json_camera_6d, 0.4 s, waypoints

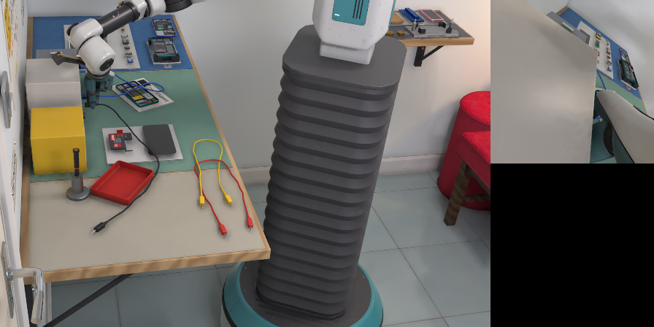R -431 -174 1927, -15 83 55, -13 -56 82, 5, tips 14 36 124, 24 56 125, 5 56 125, -10 42 56, -22 42 51. Base. Camera 1020, 8 -83 -56
{"arm": {"position": [-0.431, -0.174, 1.927], "rotation": [-0.981, -0.051, -0.186, -0.126, -0.562, 0.817], "gripper": 0.005, "thumb": [0.014, 0.036, 0.124], "index": [0.024, 0.056, 0.125], "middle": [0.005, 0.056, 0.125], "ring": [-0.010, 0.042, 0.056], "little": [-0.022, 0.042, 0.051]}, "base": [0.000, 0.000, 0.000]}

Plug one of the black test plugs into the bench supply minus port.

{"arm": {"position": [-0.440, -0.173, 1.923], "rotation": [-0.980, -0.053, -0.190, -0.128, -0.561, 0.818], "gripper": 0.000, "thumb": [0.018, 0.061, 0.114], "index": [0.022, 0.045, 0.121], "middle": [0.005, 0.045, 0.120], "ring": [-0.010, 0.042, 0.056], "little": [-0.022, 0.042, 0.051]}, "base": [0.000, 0.000, 0.000]}
